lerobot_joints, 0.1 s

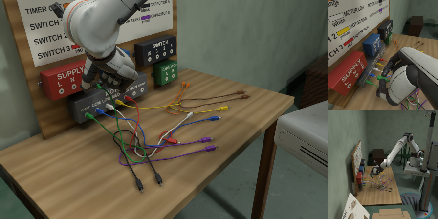R joints -62 38 89 146 -71 9, 542 502 184, 47 33 -82, 45 -89 -9, 0, tips 25 51 154, 27 79 157, 9 64 89, -14 61 79, -31 60 72. Torso joints 576. Base. Camera -189 637 497, 79 -37 -48, -44 -90 -4
{"j1.pos": -61.7, "j2.pos": 38.3, "j3.pos": 89.5, "j4.pos": 146.1, "j5.pos": -71.3, "j6.pos": 9.1, "grip.pos": 0, "thumb_x.pos": 25.5, "thumb_y.pos": 51.3, "thumb_z.pos": 154.1, "index_x.pos": 26.7, "index_y.pos": 78.7, "index_z.pos": 156.7, "middle_x.pos": 9.4, "middle_y.pos": 63.7, "middle_z.pos": 89.0, "ring_x.pos": -14.2, "ring_y.pos": 61.3, "ring_z.pos": 79.1, "little_x.pos": -31.5, "little_y.pos": 59.6, "little_z.pos": 71.8, "t1.pos": 576.2, "forward.pos": 0.0, "left.pos": 0.0, "turn_left.pos": 0.0}

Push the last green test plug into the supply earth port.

{"j1.pos": -60.5, "j2.pos": 43.2, "j3.pos": 80.0, "j4.pos": 153.2, "j5.pos": -83.6, "j6.pos": 10.5, "grip.pos": 0, "thumb_x.pos": 28.3, "thumb_y.pos": 71.0, "thumb_z.pos": 144.2, "index_x.pos": 30.0, "index_y.pos": 59.7, "index_z.pos": 144.6, "middle_x.pos": 9.3, "middle_y.pos": 63.7, "middle_z.pos": 89.1, "ring_x.pos": -14.3, "ring_y.pos": 61.3, "ring_z.pos": 78.9, "little_x.pos": -31.3, "little_y.pos": 59.6, "little_z.pos": 72.3, "t1.pos": 576.2, "forward.pos": 0.0, "left.pos": 0.1, "turn_left.pos": 0.0}
